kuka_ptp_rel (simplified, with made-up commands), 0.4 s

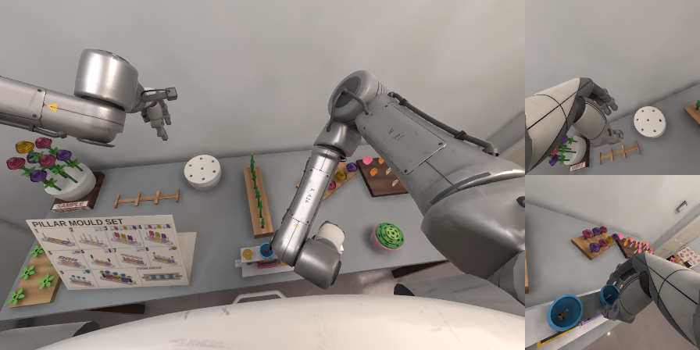R joints 79 19 -128 131 -134 99 10, 306 -200 130, 3 -3 -100, 70 -71 4, 39, tips 14 22 134, 26 76 136, 7 77 135, -11 47 60. L joints 104 69 -118 136 44 -64 114, 584 211 382, 0 0 -100, -98 -17 0, 40, tips 14 -23 134, 25 -79 136, 6 -79 135, -11 -43 71. Torso joints 918. Base. Head -6 55. Camera 128 -6 785, 56 -6 -82, -11 -99 0

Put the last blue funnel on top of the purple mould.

R: PTP_REL {A1 -0.35, A2 -0.13, A3 -0.24, A4 -0.49, A5 -0.32, A6 -0.16, A7 -0.09}
R: GRIP(24.3)
R: SET_thumb({thumb_x -1.6, thumb_y -0.8, thumb_z 0.0})
L: GRIP(40.0)
